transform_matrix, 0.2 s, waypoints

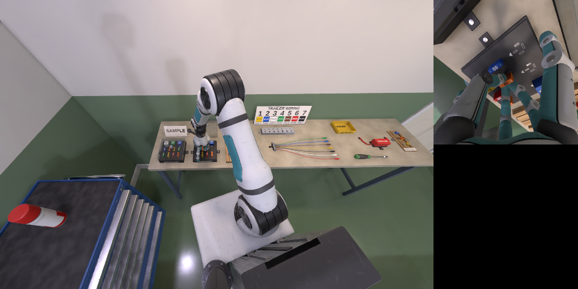R 562 71 912, 0 -1 -100, -31 -95 1, 3, tips 0 -10 145, 89 -29 145, 6 8 146, -5 8 146, -89 -29 145. Base. Camera 11 164 1723, 55 -19 -81, -33 -94 0
matrix: 0.952 -0.307 -0.002 0.562 -0.307 -0.952 -0.006 0.071 0.000 0.006 -1.000 0.912; gripper: 0.003; thumb: 0.000 -0.010 0.145; index: 0.089 -0.029 0.145; middle: 0.006 0.008 0.146; ring: -0.005 0.008 0.146; little: -0.089 -0.029 0.145
base: 0.000 0.000 0.000

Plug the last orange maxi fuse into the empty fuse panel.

matrix: 0.949 -0.315 -0.003 0.562 -0.315 -0.949 -0.008 0.071 0.000 0.008 -1.000 0.904; gripper: 0.028; thumb: 0.000 0.022 0.117; middle: -0.013 -0.019 0.120; ring: 0.013 -0.018 0.120
